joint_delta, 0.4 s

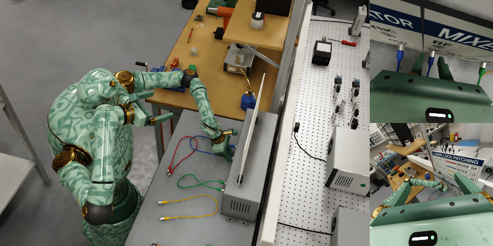R joints 116 39 -42 118 -113 86 19, 367 -46 565, 54 79 -29, 81 -58 -8, 110. L joints 88 39 -94 96 -148 80 44, 599 188 64, 50 0 -87, 2 -100 1, 34. Torso joints 347. Base. Camera 752 -866 1475, -22 63 -75, 95 32 -1

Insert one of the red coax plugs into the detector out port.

L514517500541504514494500 B500500500
